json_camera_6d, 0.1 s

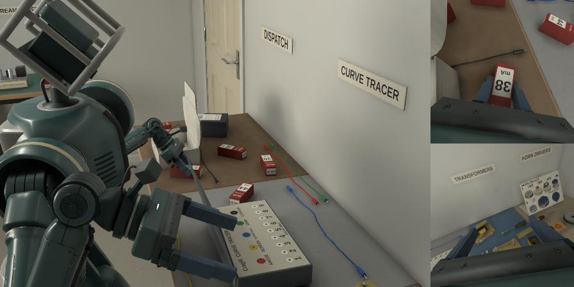R 16 140 656, 94 32 9, -5 38 -92, 110. L -91 97 1755, 65 74 17, -19 38 -91, 38. Base. Camera 785, -3 -92 -38
{"right": {"position": [0.016, 0.140, 0.656], "rotation": [0.328, -0.869, -0.372, -0.045, 0.379, -0.924], "gripper": 0.110}, "left": {"position": [-0.091, 0.097, 1.755], "rotation": [0.732, -0.561, -0.388, -0.193, 0.376, -0.907], "gripper": 0.038}, "base": [0.000, 0.000, 0.000]}

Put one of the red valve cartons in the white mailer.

{"right": {"position": [0.016, 0.139, 0.656], "rotation": [0.327, -0.868, -0.372, -0.045, 0.379, -0.924], "gripper": 0.110}, "left": {"position": [-0.091, 0.095, 1.754], "rotation": [0.732, -0.560, -0.388, -0.192, 0.376, -0.907], "gripper": 0.035}, "base": [0.000, 0.000, 0.000]}
